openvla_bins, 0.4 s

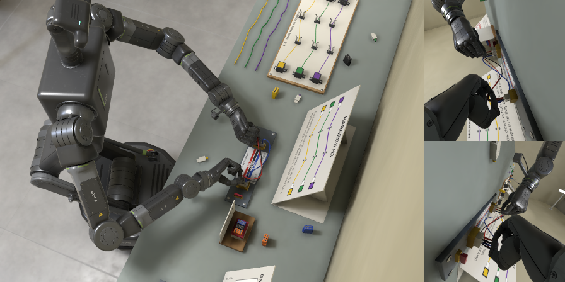R 112 126 1810, 93 31 20, 19 -87 46, 0, tips 18 40 106, 20 49 107, 7 45 63, -10 43 56, -22 42 51. L 180 -7 1886, 90 39 22, 19 -78 60, 0, tips 18 -41 106, 19 -51 107, 7 -45 63, -10 -43 56, -22 -41 51. Base. Camera 1724, -4 -48 -88

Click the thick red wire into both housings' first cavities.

127 127 127 128 128 128 1 126 118 135 126 141 135 128 127 131 128 126 131 128 128 130 128 124 115 128 128 128 1 126 137 134 125 117 135 128 129 131 127 128 130 128 128 130 128 128 128
